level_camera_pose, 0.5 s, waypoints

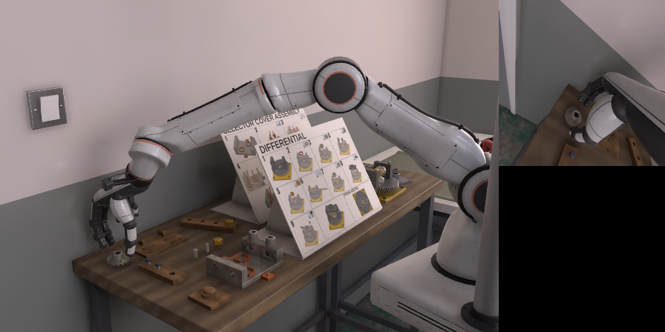R -326 547 1158, 1 100 0, -77 1 64, 66, tips 21 23 177, 33 110 178, 9 110 178, -14 57 94, -30 56 85. Base. Camera 1457, 0 29 96, 100 2 0
R419637540501600500423501564066t500500500i500500500m500500500r500500500l500500500 B500500500

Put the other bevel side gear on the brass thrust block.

R418645539501600500423500564066l500500499
